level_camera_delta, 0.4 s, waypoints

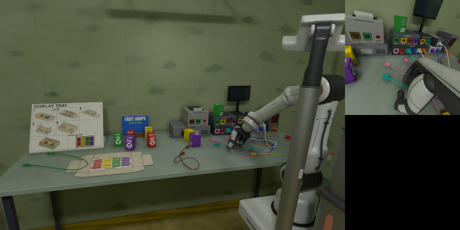R 361 552 1228, -39 91 15, 36 0 93, 16, tips 24 40 155, 24 94 156, 9 61 105, -14 57 94, -30 55 85. Base. Camera 1391, 0 27 96, 100 -1 0

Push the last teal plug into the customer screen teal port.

R484488508502515498501t500500500i500499500m500500500r500500499l500500500 B500500500
